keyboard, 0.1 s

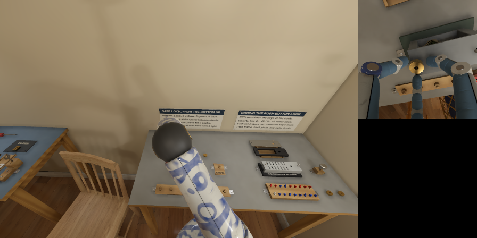R -14 717 492, 1 100 1, 69 0 -73, 35, tips 0 -26 147, 22 12 146, -23 12 146. Base. Camera 806, 0 64 77, 100 0 0

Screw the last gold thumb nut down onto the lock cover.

> d4 r6 w1 q3
